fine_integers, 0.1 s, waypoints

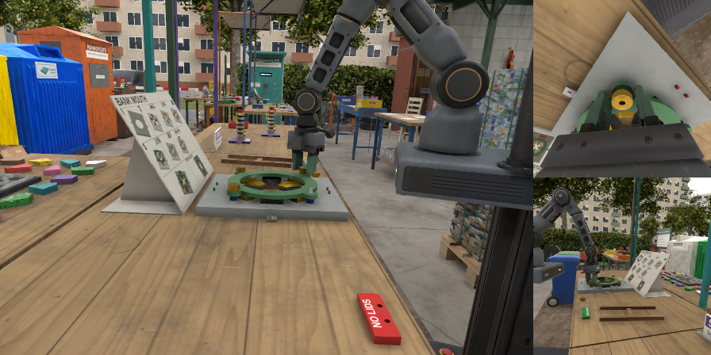R 428 27 69, 0 1 -100, -92 39 1, 38. Base. Camera 222 1007 302, 30 -92 -26, -95 -32 3
42818,2713,6932,-17378,26148,164,3808,0,0,0

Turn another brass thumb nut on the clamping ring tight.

42829,2708,6997,-25473,18474,86,3807,-1,0,-1
